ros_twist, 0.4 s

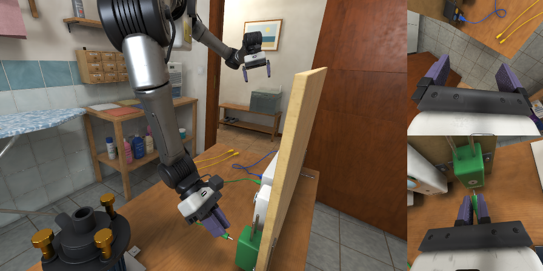R 257 -618 91, 66 -38 -65, -49 -87 0, 12. L 422 -2 394, 19 -33 -92, -94 20 -27, 94. Base. Camera 232 -956 462, -6 93 -37, 100 7 3

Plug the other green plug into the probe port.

right_twist: {linear: {x: 0.019, y: -0.011, z: -0.002}, angular: {x: 0.00, y: 0.00, z: 0.00}}
right_gripper: {position: 0.000}
left_twist: {linear: {x: 0.000, y: 0.000, z: 0.000}, angular: {x: 0.00, y: 0.00, z: 0.00}}
left_gripper: {position: 0.094}
cmd_vel: {linear: {x: 0.000, y: 0.000}, angular: {z: 0.000}}
